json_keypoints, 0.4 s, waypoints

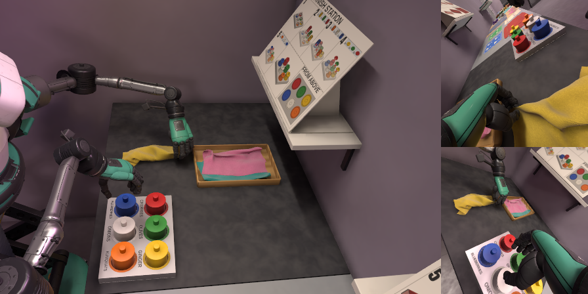R 413 -16 936, 0 0 -100, 86 51 0, 50, tips 15 15 124, 21 79 126, 4 79 125, -13 80 122, -28 82 109. L 576 279 809, 1 -1 -100, -25 97 -1, 0, tips 15 -45 121, 22 -57 125, 4 -57 123, -13 -53 122, -28 -55 109. Base. Camera 545 -733 1694, 14 76 -64, 99 -11 10
{"right": {"points": [413.2, -15.9, 1056.2, 383.2, -33.5, 936.2, 443.2, 1.9, 936.3], "thumb": [14.9, 14.5, 124.1], "index": [21.4, 79.2, 125.6], "middle": [3.9, 79.1, 125.1], "ring": [-12.7, 79.7, 122.0], "little": [-27.6, 81.7, 109.5]}, "left": {"points": [574.8, 280.0, 929.5, 573.5, 288.5, 809.4, 578.6, 269.1, 809.6], "thumb": [15.2, -44.9, 121.3], "index": [21.8, -56.8, 125.1], "middle": [3.9, -57.0, 123.5], "ring": [-12.7, -53.3, 121.5], "little": [-28.0, -55.3, 109.3]}, "base": [0.0, 0.0, 0.000]}

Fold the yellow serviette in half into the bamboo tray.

{"right": {"points": [413.2, -16.0, 1056.2, 383.2, -33.6, 936.2, 443.2, 1.9, 936.2], "thumb": [15.0, 14.3, 124.1], "index": [21.4, 79.4, 125.6], "middle": [3.9, 78.5, 125.1], "ring": [-12.7, 79.9, 122.0], "little": [-27.5, 81.3, 109.4]}, "left": {"points": [582.9, 279.6, 941.7, 581.5, 288.0, 821.6, 586.6, 268.7, 821.9], "thumb": [17.1, -56.3, 116.2], "index": [19.8, -44.8, 121.1], "middle": [3.9, -54.4, 123.0], "ring": [-12.7, -53.5, 121.7], "little": [-27.9, -55.2, 109.3]}}
